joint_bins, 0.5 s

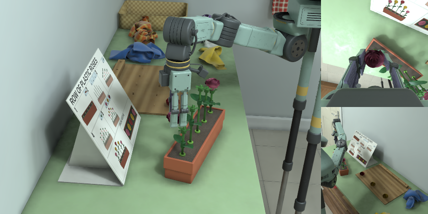R joints -34 108 -91 37 -79 104 -125, 623 546 203, 0 0 -100, 32 -95 0, 46. Torso joints 610. Base. Camera 603 1711 806, 5 -89 -44, -100 -7 3

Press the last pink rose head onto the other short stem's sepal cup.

145 129 134 167 134 124 152 79 128 128 128 128
